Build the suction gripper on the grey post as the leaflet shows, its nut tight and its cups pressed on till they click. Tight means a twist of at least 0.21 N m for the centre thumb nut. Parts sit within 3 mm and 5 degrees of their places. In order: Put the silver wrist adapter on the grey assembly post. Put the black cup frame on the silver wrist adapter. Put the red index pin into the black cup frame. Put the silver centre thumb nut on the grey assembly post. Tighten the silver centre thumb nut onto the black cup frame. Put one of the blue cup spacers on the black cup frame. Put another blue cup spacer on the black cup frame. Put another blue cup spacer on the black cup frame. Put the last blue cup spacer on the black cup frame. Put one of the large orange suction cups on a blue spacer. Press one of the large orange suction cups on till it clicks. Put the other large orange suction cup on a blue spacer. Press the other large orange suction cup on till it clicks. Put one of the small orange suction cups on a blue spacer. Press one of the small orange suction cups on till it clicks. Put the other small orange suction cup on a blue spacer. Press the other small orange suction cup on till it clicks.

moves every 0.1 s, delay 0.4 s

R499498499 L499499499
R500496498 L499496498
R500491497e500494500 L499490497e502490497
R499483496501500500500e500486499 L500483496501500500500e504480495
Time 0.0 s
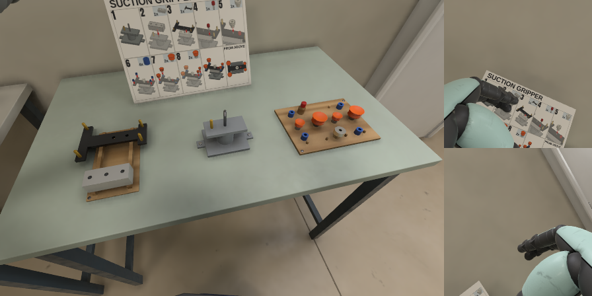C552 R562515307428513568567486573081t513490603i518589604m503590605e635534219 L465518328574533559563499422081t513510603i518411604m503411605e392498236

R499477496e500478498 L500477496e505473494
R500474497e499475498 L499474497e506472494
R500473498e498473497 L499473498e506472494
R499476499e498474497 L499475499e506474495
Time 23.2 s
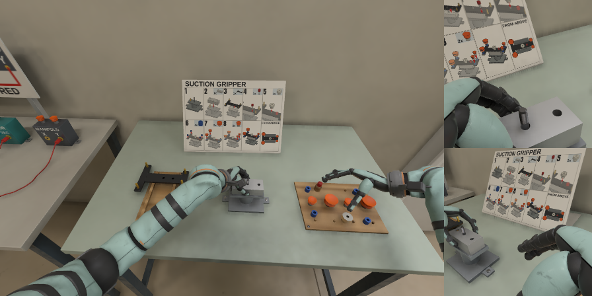C543 R579621332427564477470500595081t513490603i518589604m503590605e608613251 L520640351560580497494500400049t513491605i518430606m503430606e437618280

L482480503
L469481506
L458488509
L451496510500500500500
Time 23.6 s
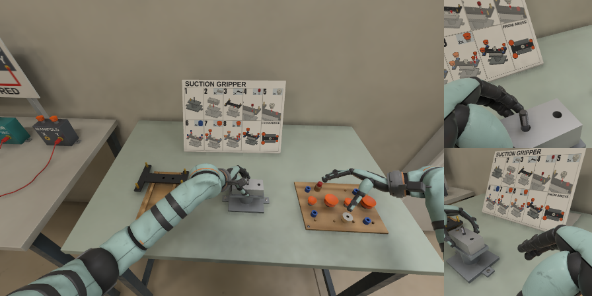C543 R579621332427564477470500595081t513490603i518589604m503590605e608613251 L520637351560580497494500400055t513494605i518427606m503427606e437617281

L449500511500500501500
L450500512
L450501512
L450501511500500501500
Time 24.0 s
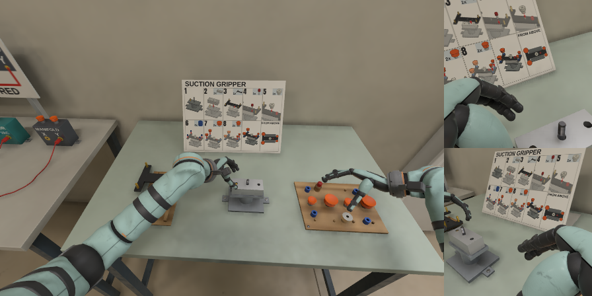C543 R579621332427564477470500595081t513490603i518589604m503590605e608613251 L505631355560580497495500400058t513496605i518426606m503426605e424615281

L450501511
L450502511
L450503512
L450505512500500501500
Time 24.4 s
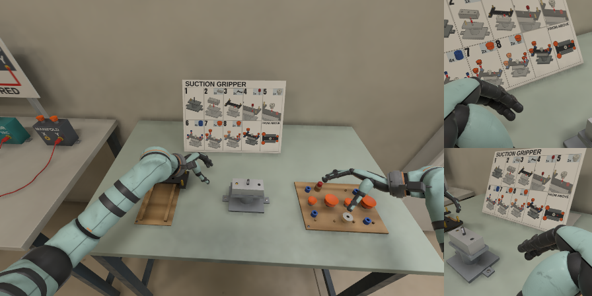C543 R579621332427564477470500595081t513490603i518589604m503590605e609613251 L483632360559581497494500400058t513496605i518426606m503426605e411611279

L450507511
L452509511500500501500
L458512510
L466516508
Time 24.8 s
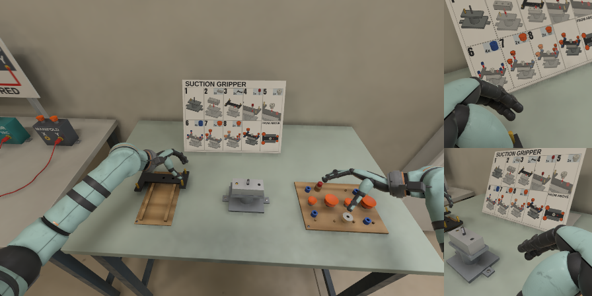C543 R579621332427564477470500595081t513490603i518589604m503590605e609613251 L461634365558581497494500400058t513496605i518426606m503426605e401605276

L482518504
L497517500
L502510499
hold
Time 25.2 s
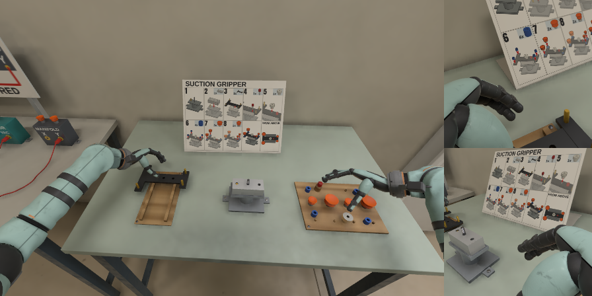C543 R579621332427564477470500595081t513490603i518589604m503590605e609613251 L441639370558581496494500400058t513496605i518426606m503426605e399603276

hold
hold
L502504498
L505510498
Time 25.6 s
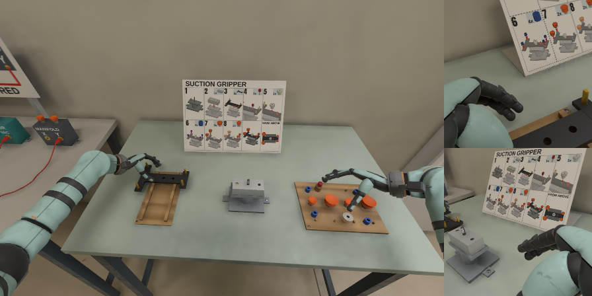C543 R579621332427564477470500595081t513490603i518589604m503590605e609613251 L439646370558582496494500400058t513496605i518426606m503426605e400605276

L507513499500500501500
L508513499
L506511498
L504508498
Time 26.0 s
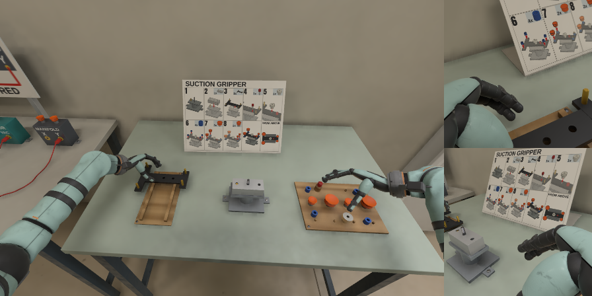C543 R579621332427564477470500595081t513490603i518589604m503590605e609613251 L440647370558582497494500400058t513496605i518426606m503426605e402606276

hold
hold
hold
Lt500495500i500504500m500505500
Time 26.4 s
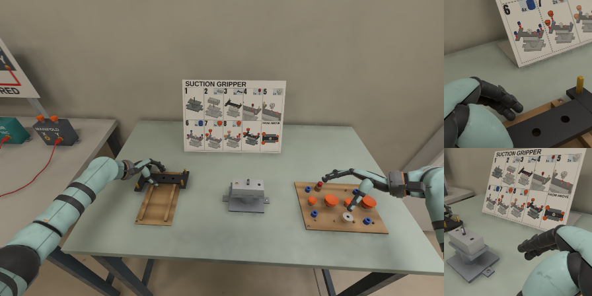C543 R579621332427564477470500595081t513490603i518589604m503590605e609613251 L442653370557582496494500400058t513496605i518426606m503426605e404608277

hold
Li500504500m500505500
Lt500496500i500504500m500505500
Lt500496500i500505500m500505500
Lt500496500m500505500
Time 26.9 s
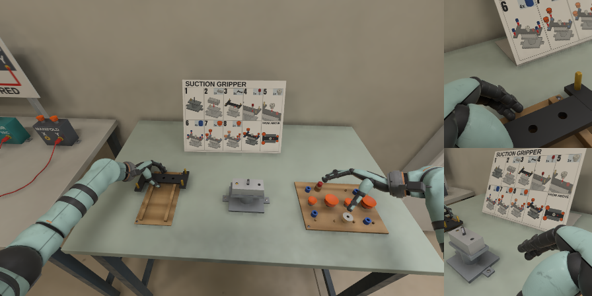C543 R579621332427564477470500595081t513490603i518589604m503590605e609613251 L443654370557582496494500400057t513495605i518426606m503426606e405608277

Lt500496500i500505500m500506500
L500499499t500496500i500505500m500503500
Lt500496500i500506500m500500499
Lt500501500i500506500
